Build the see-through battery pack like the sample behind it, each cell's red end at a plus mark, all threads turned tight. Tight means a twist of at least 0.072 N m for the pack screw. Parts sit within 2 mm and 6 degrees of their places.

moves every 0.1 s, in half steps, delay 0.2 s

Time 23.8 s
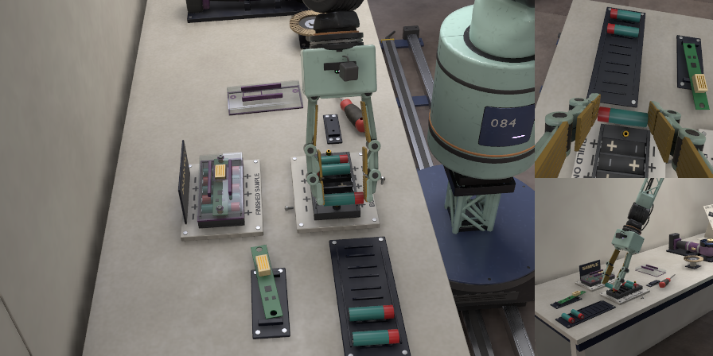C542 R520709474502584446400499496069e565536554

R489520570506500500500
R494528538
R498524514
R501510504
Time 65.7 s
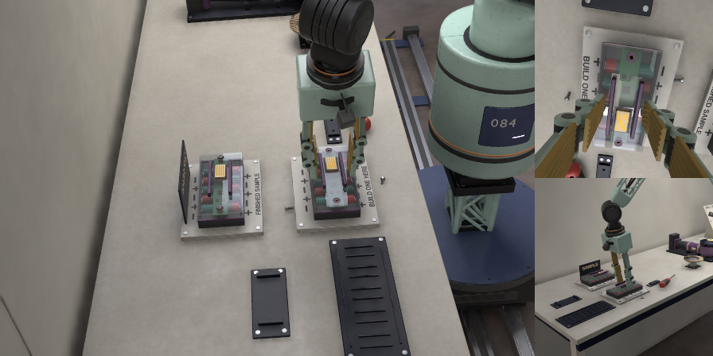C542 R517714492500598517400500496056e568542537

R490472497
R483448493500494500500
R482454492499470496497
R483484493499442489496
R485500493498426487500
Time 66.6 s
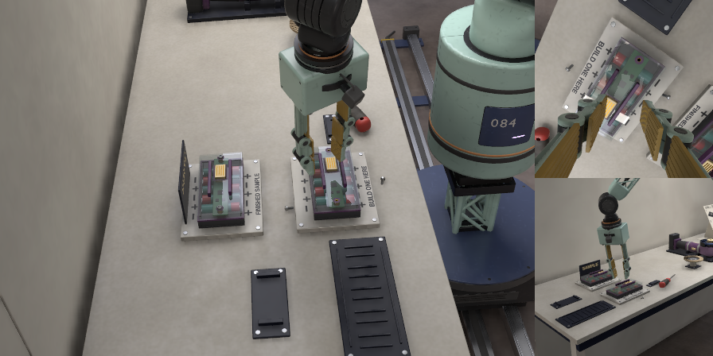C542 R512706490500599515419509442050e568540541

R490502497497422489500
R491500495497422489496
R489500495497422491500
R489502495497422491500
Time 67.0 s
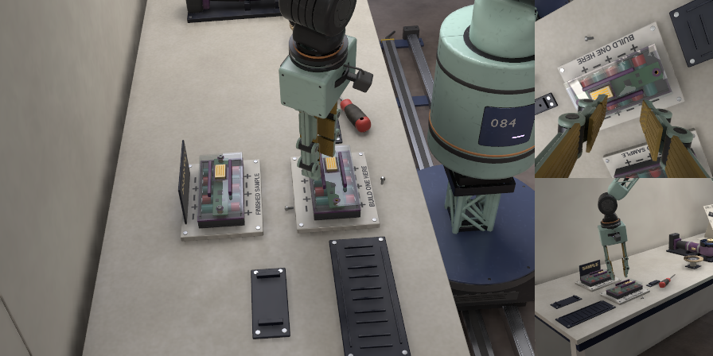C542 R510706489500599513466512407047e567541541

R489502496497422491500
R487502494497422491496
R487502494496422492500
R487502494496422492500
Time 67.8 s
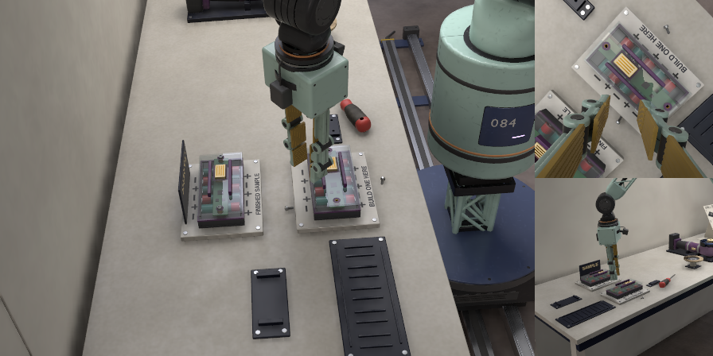C542 R505707487501600509573505432042e564542541

R487504496495422494497
R487502496497422495500
R487504494497422495500
R487504494497422495500
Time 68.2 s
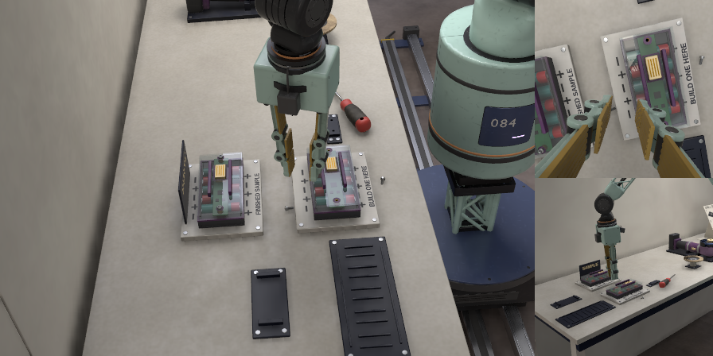C542 R502708486501600507599500483035e562543541

R489504495497422495496
R489502495497420497500
R489504496497420497500
R490504497497422497500
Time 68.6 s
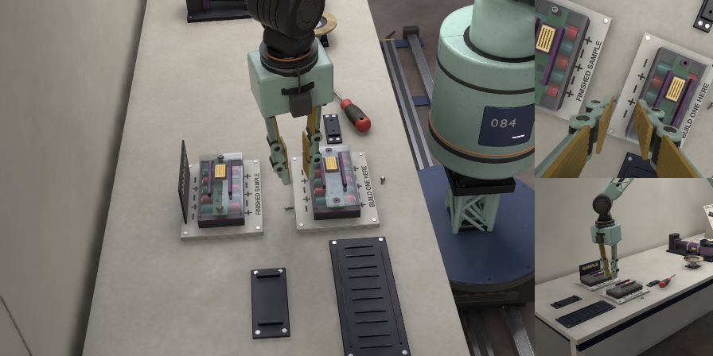C542 R500709485501600505591497541031e560544541

R489504496497422497500
R491504495497422497496
R491504495497422497500
R491504495496422499500
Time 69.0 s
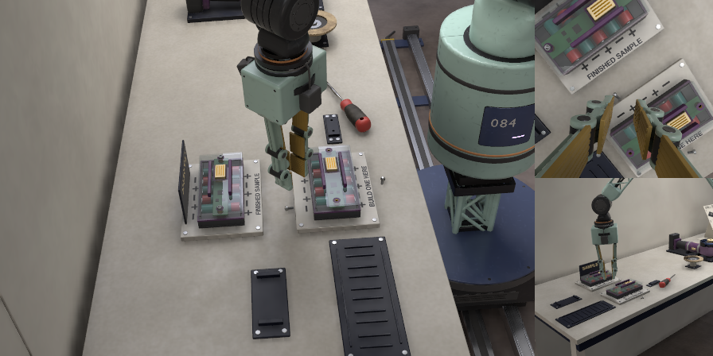C542 R497709484501600504553496584028e558545541

R490502497496422499500
R490506497496424499497
R482514492496434501500
R476526488496450501500
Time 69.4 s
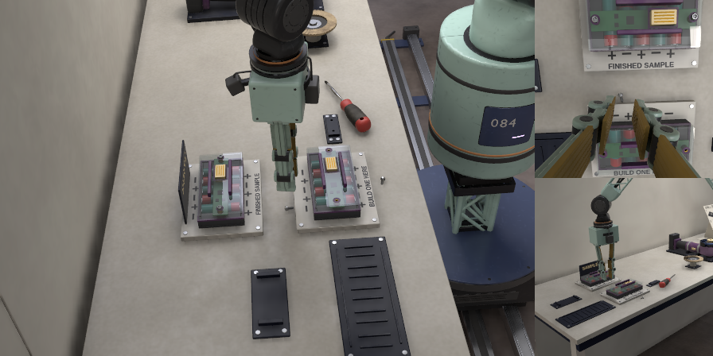C542 R496710483501600502498498600025e557546541

R482540492497474501500
R490546497
R500530500
R500510500
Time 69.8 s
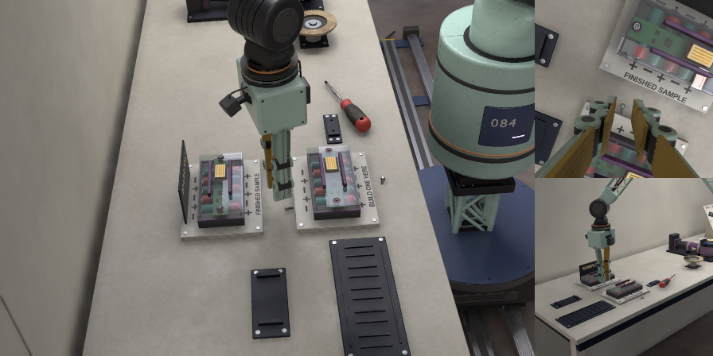C542 R492717481501600501468500595024e552550537

hold
hold
R500518500500506500496
R500534500500510500500
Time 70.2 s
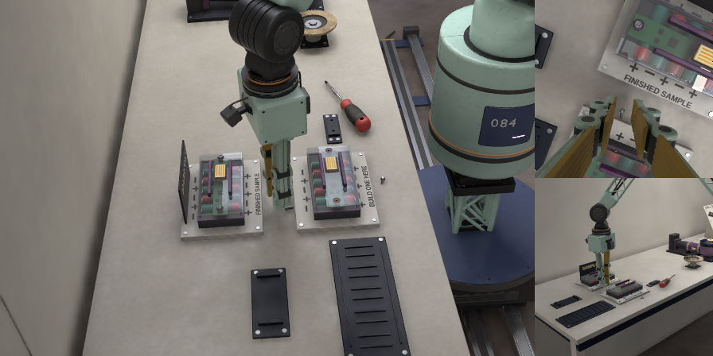C542 R492719481500600500469500595024e552550537

R499542497
R500534500
R500520500
hold
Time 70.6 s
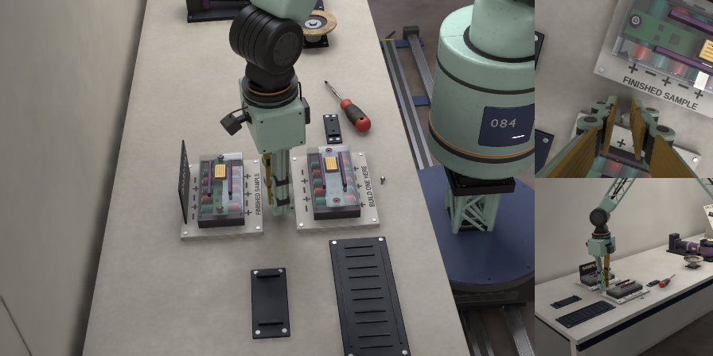C542 R492726481500600500473500596020e549554534

hold
R500502500500500500490
R500502500500500500490
R500502500500500500490
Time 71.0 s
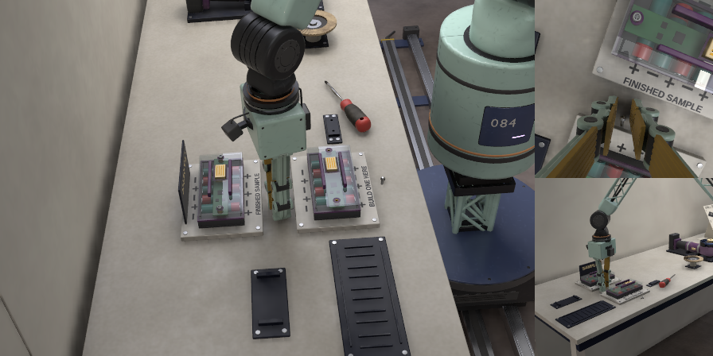C542 R492727481500600500473500596020e549554534

R500502500500500500486
hold
hold
hold
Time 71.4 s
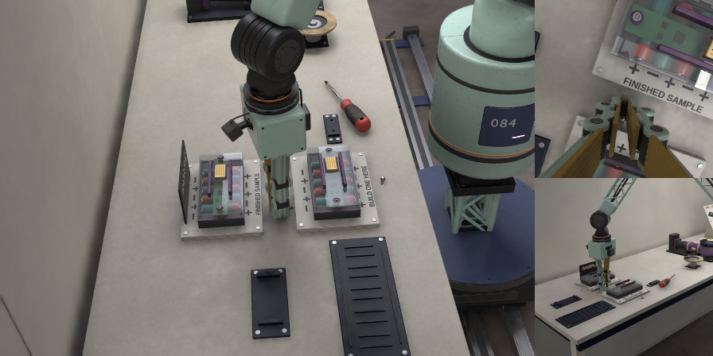C542 R492727481500600500473500596008e548554534

hold
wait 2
R500466500
R502432501502502501500
R518416495507508498500
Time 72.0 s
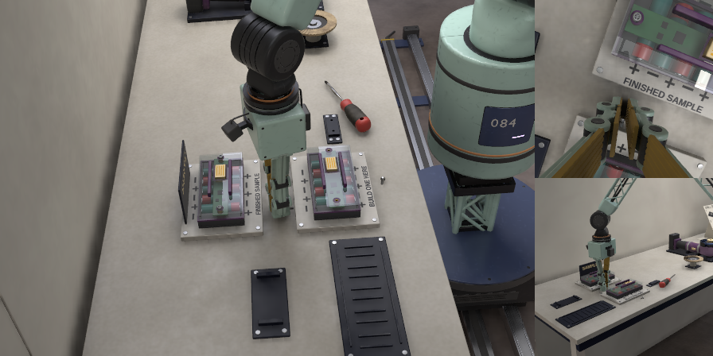C542 R491725481500600500473500596008e549553535

R531432489516516495500
R531456487526530496500
R524478491535540501500
R521492492540546506500
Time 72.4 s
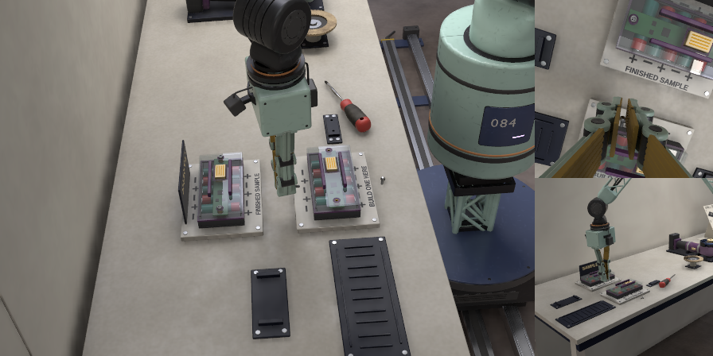C542 R496710480502600509485491599008e557548535

R524492491542548513500
R526492491544546520500
R528494490546544527500
R531494489548544534500
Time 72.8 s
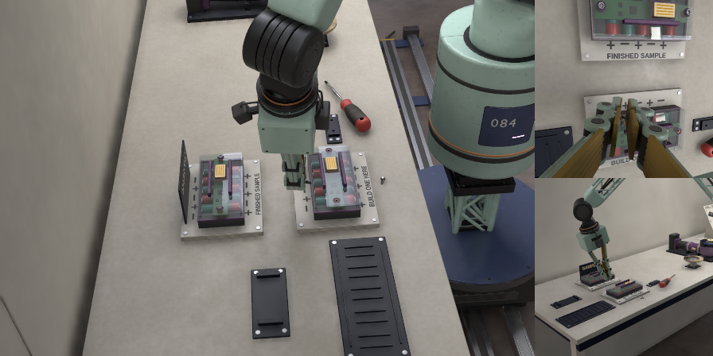C542 R501708478501594535520465592008e558556521

R531494487548542542500
R531496489547540550500
R528498490547536557500
R528498490547534563500
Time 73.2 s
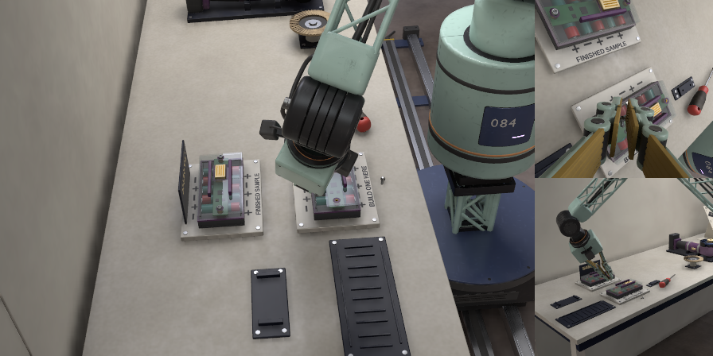C542 R508706476493577563558452565008e562569502

R526498489547530569500
R524498491546524575500
R524502491542516574500
R529506488535508563500
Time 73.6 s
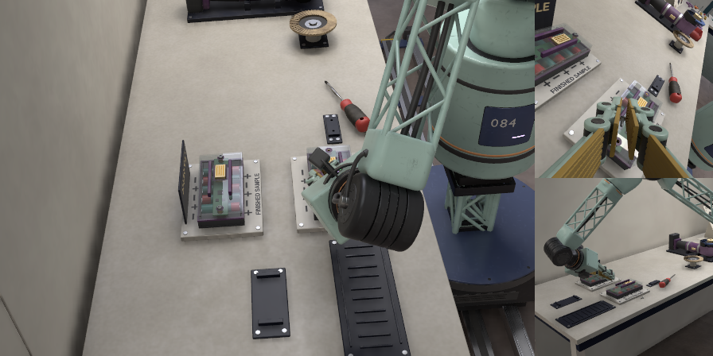C542 R513705474480547586589473536008e568588482

R531516489527502548500
R521534492515500526500
R509542497
R502528501
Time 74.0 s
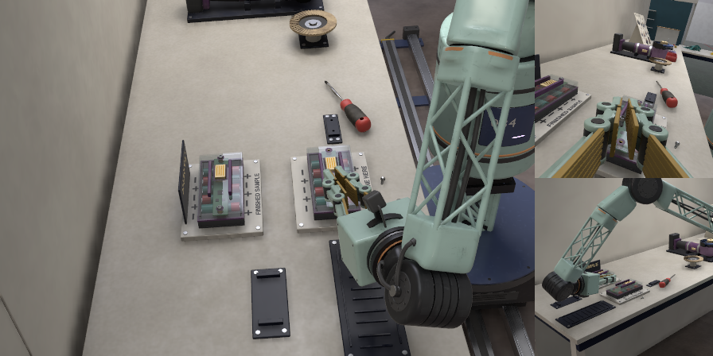C542 R518707472471523593595499530008e572602471

R502508501
hold
hold
R500502500
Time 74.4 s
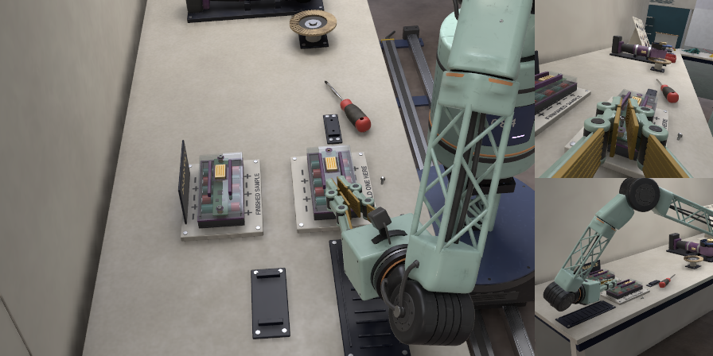C542 R519712472471521593595500530008e572607468

R500504500
R501506498
R501508498
R500508500
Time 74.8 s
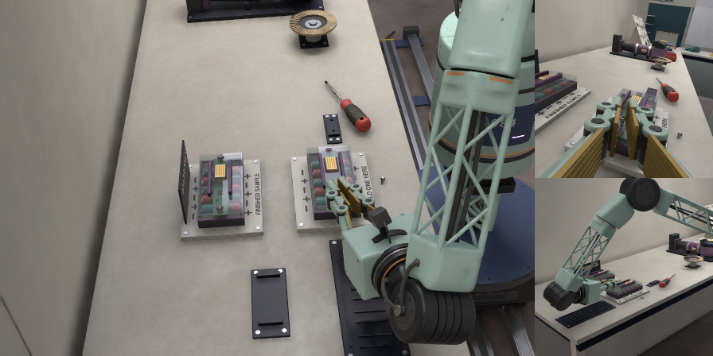C542 R519713472471522593595500530008e572608468

R500508500
R500506500
R500506500
R500508500
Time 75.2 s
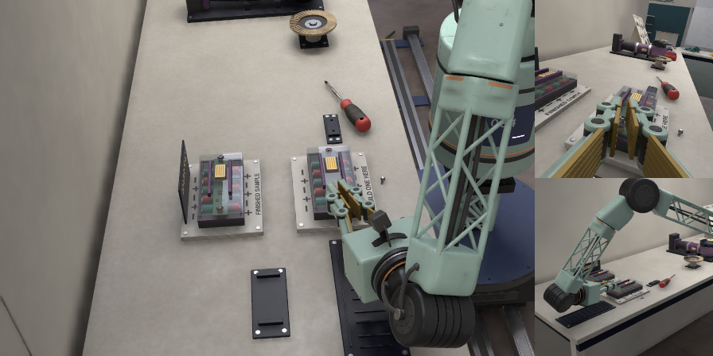C542 R519714472471521593595500530008e572609467

R500506500
R500504500
R500502500
hold
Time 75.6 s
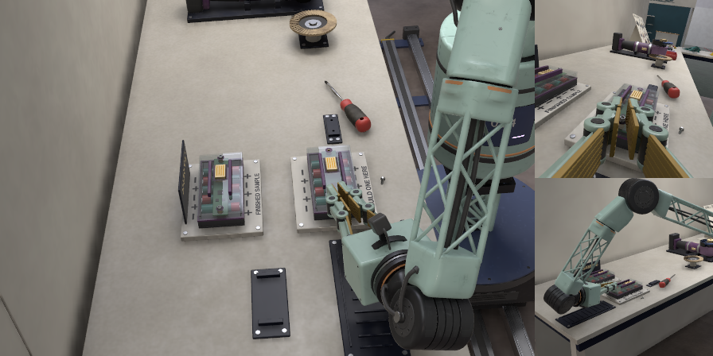C542 R519715472471521593595500530008e572610467

hold
R500500500
hold
hold
hold
R500500500500500500510
R500500500500500500509
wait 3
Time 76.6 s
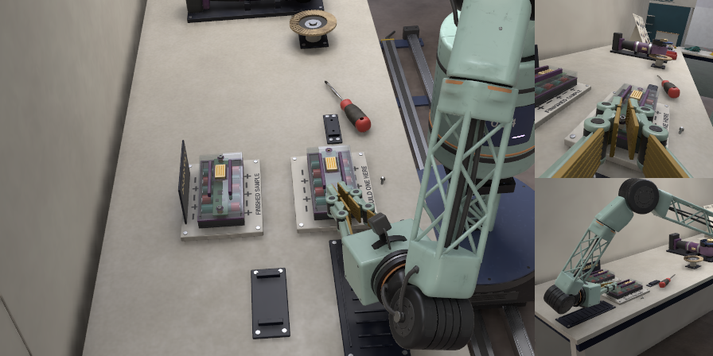C542 R519715472471522593595500530016e572610467

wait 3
R499476502492502498500
R499456504483504495500
R498460508465508491500
R499486504449510488500
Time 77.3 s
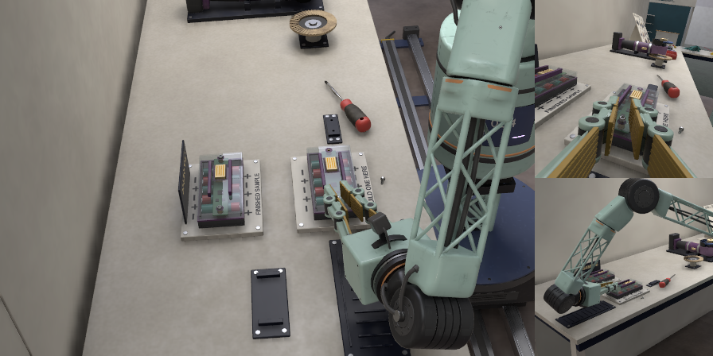C542 R519714472471523593595500530017e572608468

R499496504439514487500
R501496503437518488500
R499496504434522490500
R499496504432524491500
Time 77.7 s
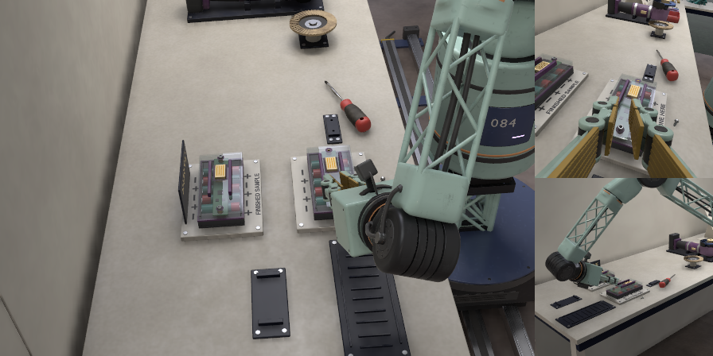C542 R519709473481557580598502522017e570579488

R498496506431528493500
R499496504430532495503
R497498503429536499500
R497498503429540501500
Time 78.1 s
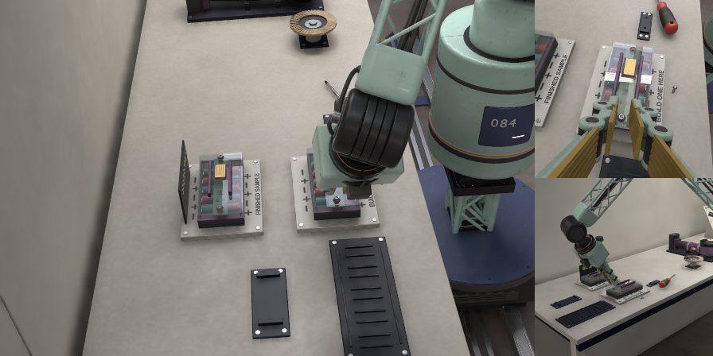C542 R519709474496588548600504503017e569556514

R496504505441536502500
R496514507457528503500
R499528504476516503500
R499532504
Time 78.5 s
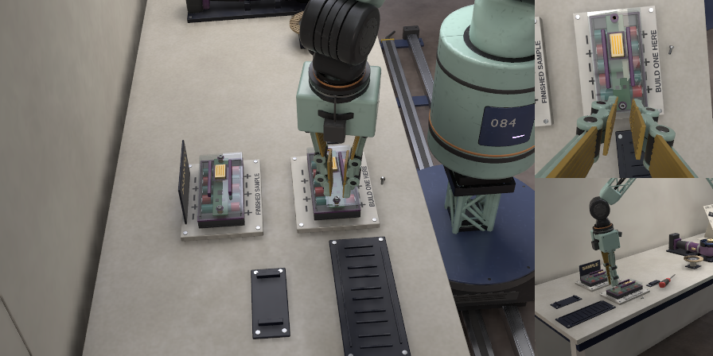C542 R518709475501600506597501476020e570542536

R500526500
hold
hold
hold
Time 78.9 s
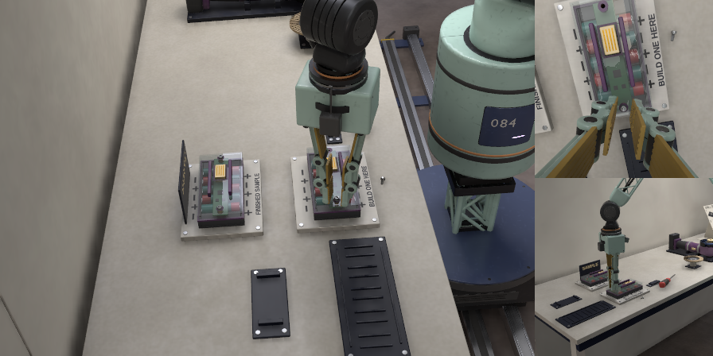C542 R518715475500600499596500471020e568542536

R500500500500502500490
R500500500500502500480
hold
hold
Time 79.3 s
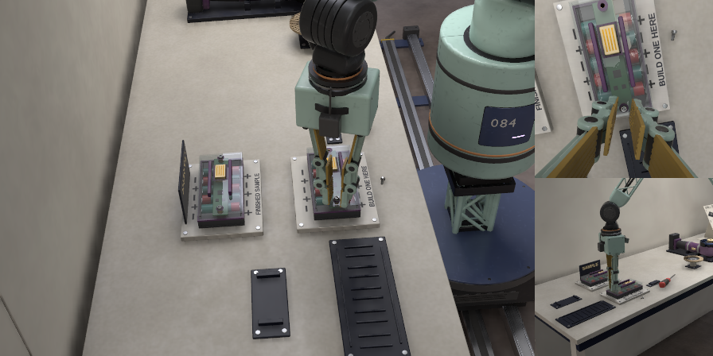C542 R518715475500600499596500471008e568543536

hold
hold
R500500500500534500500
R500500500500568500500
R502500501500582500500
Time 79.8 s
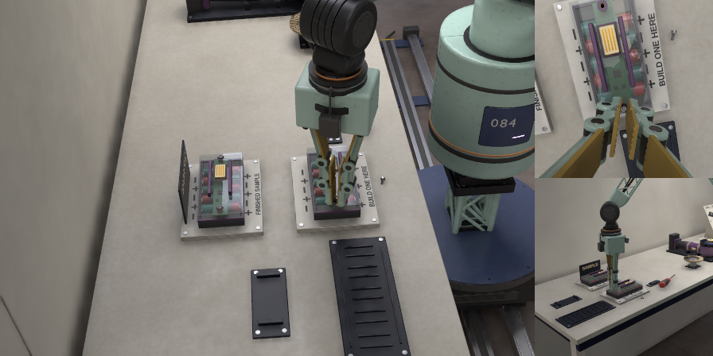C542 R518715475500600499595500468008e568543536

R502500501500582500500
R502500501501582498500
R500500500499582497500
R502500501498582499500
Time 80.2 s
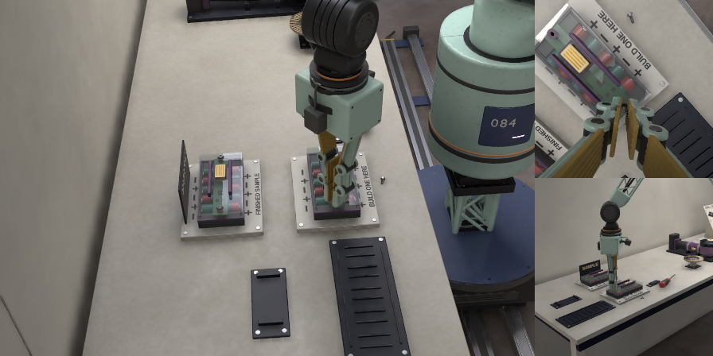C542 R518715475499600500560500420008e568542536

R502500501500582500500
R502500501500582500500
R500500500501582498500
R502500501500582500500
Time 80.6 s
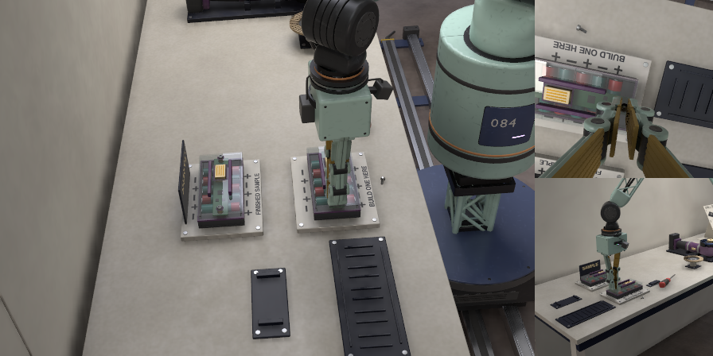C542 R518715475499600500503500400008e568542536

R503500499501582498500
R503500499498582499500
R501500498498582499500
R501500498498582499500
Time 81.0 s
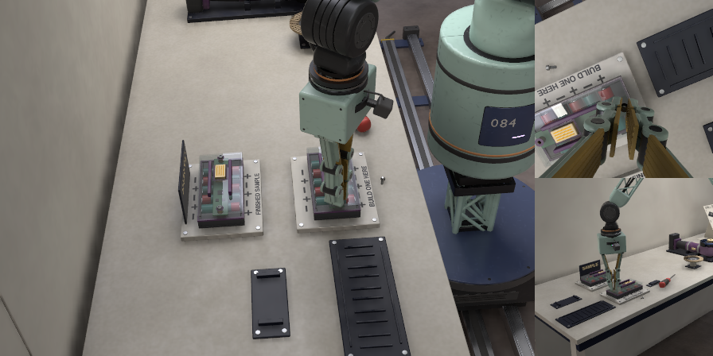C542 R518715475500600500445500416008e568543536

R501500498501582498500
R501500498500582500500
R501500498500582500500
R501500498498582499500
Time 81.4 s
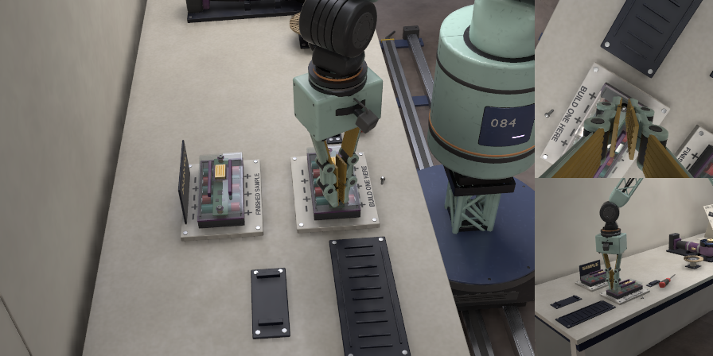C542 R518715475500600501405500470008e568543536

R501500498498582499500
R501500498499582502500
R501500498500568500500
R501500498498534499500
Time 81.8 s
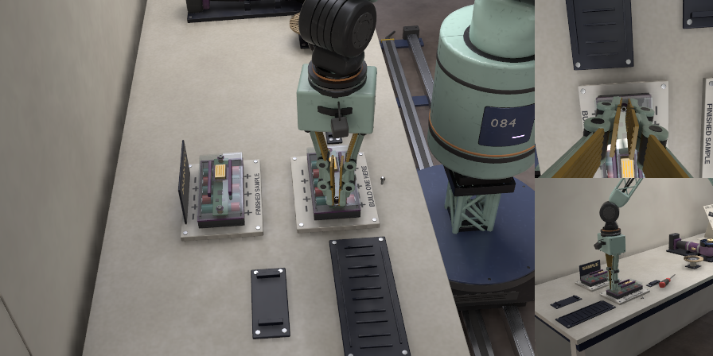C542 R518715475499600500405499531008e568543536

R501500498498510499500
hold
hold
R501500498500498500512
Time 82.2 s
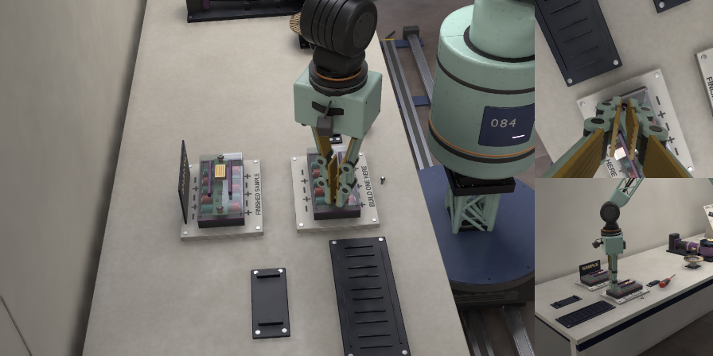C542 R518715475500600500411500546008e568543536

hold
hold
hold
R500500500500496500500
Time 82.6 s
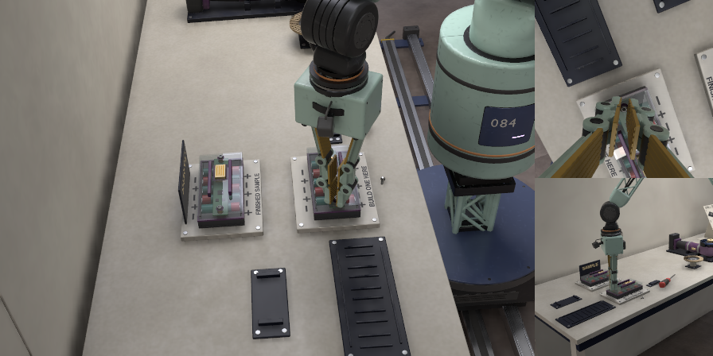C542 R518715475500600500411500545019e568543536

R500500500500468500500
R500500500500436500500
R500498500500420500500
R500498500500418500500
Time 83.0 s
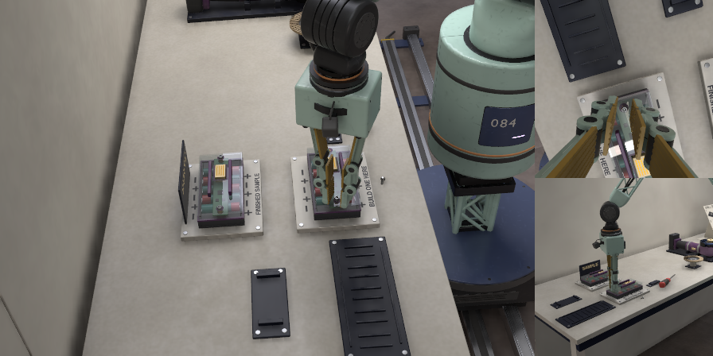C542 R518715475500600500403500523020e568543536

R500500500500418500500
R498500499500416500500
R500500500500416500500
R500500500500418500500
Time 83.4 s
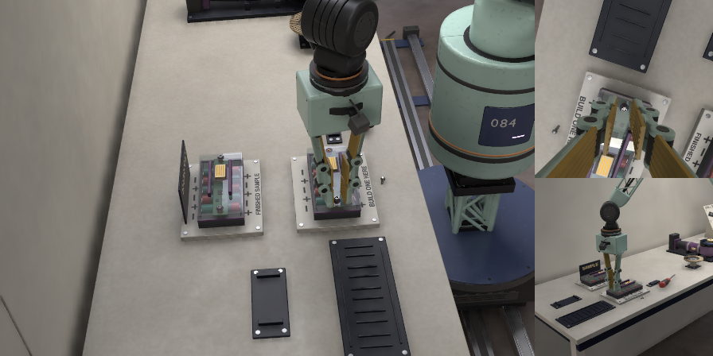C542 R518715475500600500407500463020e568542536

R500500500500418500500
R500500500500418500500
R500500500500418500500
R500500500502418501500
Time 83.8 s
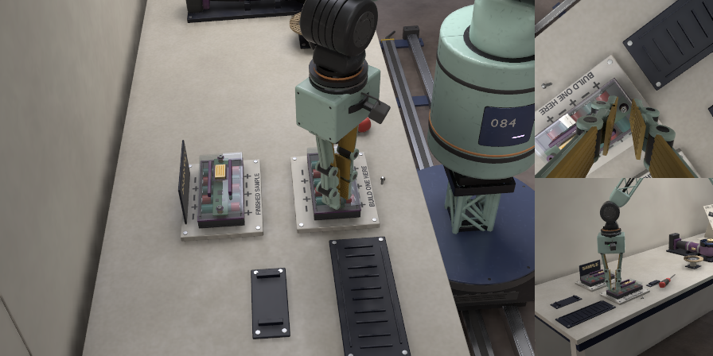C542 R518715475500600499446499416020e568542536

R500500500502416501500
R500500500500416500500
R499500502500418500500
R500500500500418500500
